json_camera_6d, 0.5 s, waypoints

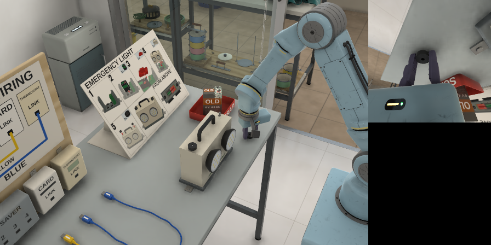R 221 45 1363, 3 77 64, -94 24 -24, 25. Camera 928, -4 -77 -64
{"arm": {"position": [0.221, 0.045, 1.363], "rotation": [0.339, 0.592, -0.731, -0.940, 0.242, -0.241], "gripper": 0.025}}

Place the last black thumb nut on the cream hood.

{"arm": {"position": [0.192, -0.051, 1.268], "rotation": [0.422, 0.566, -0.709, -0.906, 0.296, -0.303], "gripper": 0.013}}
